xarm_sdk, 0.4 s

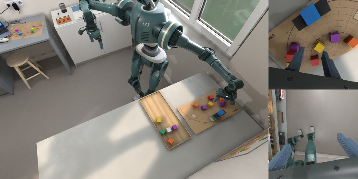R 348 -229 355, 0 0 -100, 0 -100 0, 110. L -7 687 125, 0 0 -100, 41 -91 0, 42. Base. Camera 763 606 1050, -37 -40 -83, -70 71 -3
right.set_servo_cartesian([347.8, -228.8, 355.2, -179.9, 0.0, 0.0])
right.set_gripper_position(850)
left.set_servo_cartesian([-7.1, 686.9, 125.4, -179.8, 0.1, 24.1])
left.set_gripper_position(323)
base.move(0.0, 0.0, 0.0)

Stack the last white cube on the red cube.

right.set_servo_cartesian([347.9, -229.0, 355.0, -179.9, 0.0, 0.0])
left.set_servo_cartesian([85.0, 653.2, 124.8, -180.1, 0.0, 12.6])
